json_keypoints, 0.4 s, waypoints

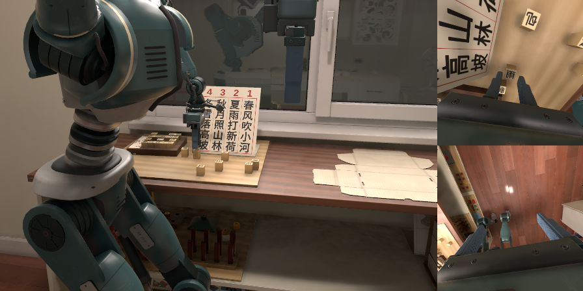R 401 -262 391, 0 0 -100, 0 -100 0, 110. L 76 520 64, -1 -1 -100, 4 -100 1, 33. Base. Camera 395 -862 478, -16 94 -28, 99 17 0
{"right": {"points": [400.9, -262.3, 511.4, 401.1, -197.1, 391.5, 401.0, -327.1, 391.3]}, "left": {"points": [76.8, 520.9, 183.7, 76.8, 493.2, 64.1, 74.5, 545.8, 63.5]}, "base": [0.0, 0.0, 0.000]}

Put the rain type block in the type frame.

{"right": {"points": [401.1, -262.0, 511.4, 401.2, -196.8, 391.5, 401.1, -326.8, 391.3]}, "left": {"points": [78.2, 521.8, 155.8, 78.2, 494.0, 36.1, 75.9, 546.7, 35.5]}, "base": [0.2, 0.0, 0.000]}
